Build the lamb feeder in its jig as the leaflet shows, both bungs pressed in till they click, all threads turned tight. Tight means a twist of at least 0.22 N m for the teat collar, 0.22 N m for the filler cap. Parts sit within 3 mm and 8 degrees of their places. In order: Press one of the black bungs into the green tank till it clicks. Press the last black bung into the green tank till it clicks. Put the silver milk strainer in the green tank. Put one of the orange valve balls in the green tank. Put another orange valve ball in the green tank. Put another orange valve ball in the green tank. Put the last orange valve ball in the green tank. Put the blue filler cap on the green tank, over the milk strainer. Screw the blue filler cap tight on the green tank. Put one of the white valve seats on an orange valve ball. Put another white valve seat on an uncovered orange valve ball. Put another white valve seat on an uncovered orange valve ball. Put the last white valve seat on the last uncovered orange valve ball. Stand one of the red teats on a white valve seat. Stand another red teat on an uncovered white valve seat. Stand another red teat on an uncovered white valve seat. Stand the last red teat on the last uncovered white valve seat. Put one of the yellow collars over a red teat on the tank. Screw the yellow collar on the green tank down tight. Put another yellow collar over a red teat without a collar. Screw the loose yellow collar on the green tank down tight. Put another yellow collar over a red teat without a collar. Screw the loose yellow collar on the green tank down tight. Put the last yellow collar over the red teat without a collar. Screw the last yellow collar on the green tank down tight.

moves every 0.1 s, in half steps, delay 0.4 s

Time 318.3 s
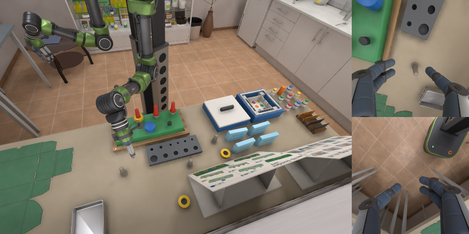C551 R307649483500600500593500463037t500472646i512527647m488526647e392631511 L457664338499600500551500414063t500541646i512460646m488461646e470631433

hold
hold
hold
hold
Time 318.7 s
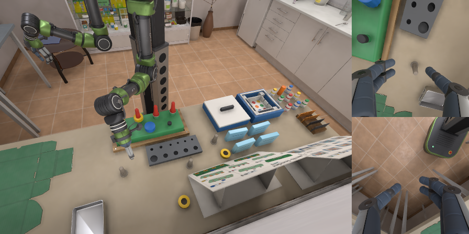C551 R305650481500600500593500464037t500472646i512527647m488526647e391631511 L455665336500600500551500414063t500541646i512460646m488461646e470631432

hold
L520502486
L542506474
L567508455
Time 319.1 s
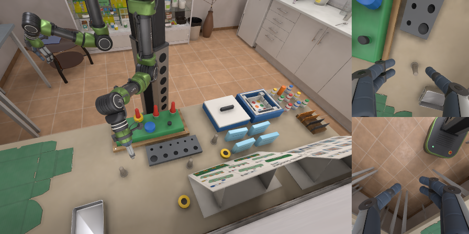C551 R306650482500600500593500464037t500472646i512527647m488526647e391631511 L456664337500600500551500414063t500541646i512460646m488461646e470631432

L583512444
L595514432
L602516426500498500500
L606516424498492498500
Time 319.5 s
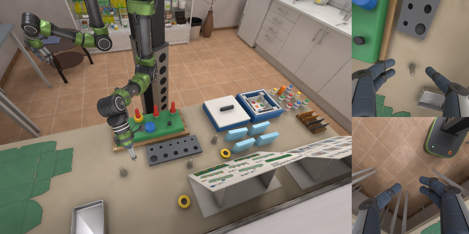C551 R305650482500600500593500464037t500472646i512527647m488526647e391631511 L461665333500600500551500414063t500541646i512460646m488461646e470631430

L608514425498484498500
L608514425498478498500
L608514425500476500500
L603514428500474500500
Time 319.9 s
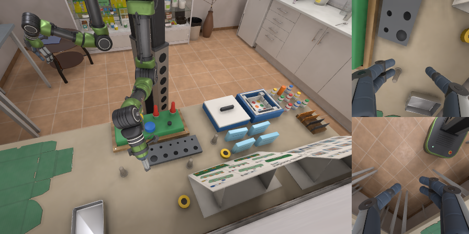C551 R305650482500600500593500464037t500472646i512527647m488526647e391631511 L477668321499600501552501415063t500541646i512460646m488461646e470630421

L596512434500472498500
L579510445498466498500
L567508453498462498500
L558508461498458498500
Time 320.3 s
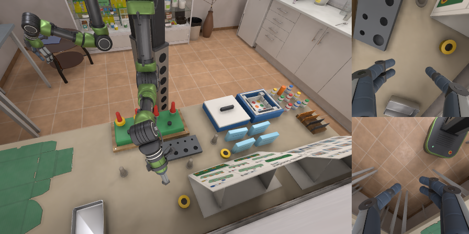C551 R305650482500600500593500464037t500472646i512527647m488526647e391631511 L494671309499600501563501422063t500541646i512460646m488461646e474626407

L554508464500456498500
L553510466500454498500
L552514464500454498500
L547520467500456498500
